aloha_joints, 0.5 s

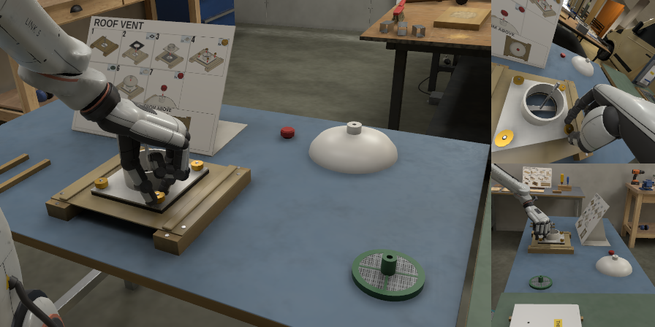R joints -32 0 126 -60 58 80, 507 157 70, -3 1 -100, 82 -57 -3, 1, tips 9 49 176, 34 81 178, 10 63 99, -14 59 88, -31 57 79. Torso joints 416. Base. Camera -95 -347 526, 78 42 -47, 46 -89 -4
[-0.566, -0.007, 2.192, -1.047, 1.009, 1.393, 0.01, 0.009, 0.049, 0.176, 0.034, 0.081, 0.178, 0.010, 0.063, 0.099, -0.014, 0.059, 0.088, -0.031, 0.057, 0.079, 0.416, 0.000, 0.000, 0.000]

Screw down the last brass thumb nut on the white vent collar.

[-0.566, -0.006, 2.193, -1.048, 1.008, 1.396, 0.00, 0.027, 0.060, 0.172, 0.024, 0.072, 0.173, 0.010, 0.063, 0.099, -0.014, 0.059, 0.088, -0.030, 0.057, 0.079, 0.416, 0.000, 0.000, 0.000]
